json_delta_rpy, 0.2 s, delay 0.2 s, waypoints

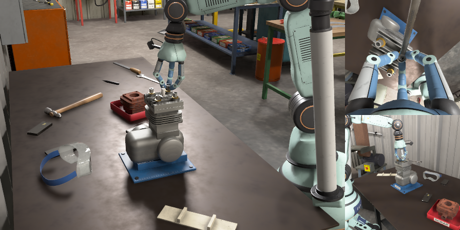R 414 95 267, 11 2 -99, -72 -69 -9, 15, tips 0 -17 147, 14 7 146, -12 6 146. Base. Camera -22 1242 711, 32 -86 -41, -94 -34 0

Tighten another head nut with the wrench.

{"arm": {"position": {"x": 0.1, "y": 0.5, "z": -0.8}, "rotation": {"roll": -0.2, "pitch": -0.3, "yaw": 0.0}, "grip": 0.00, "thumb": {"thumb_x": 1.0, "thumb_y": 16.3, "thumb_z": -8.0}, "index": {"index_x": -15.3, "index_y": -13.5, "index_z": -11.0}, "middle": {"middle_x": 8.5, "middle_y": -7.3, "middle_z": -4.7}}, "base": {"forward": 0.1, "left": -0.2, "turn_left": 0.0}}
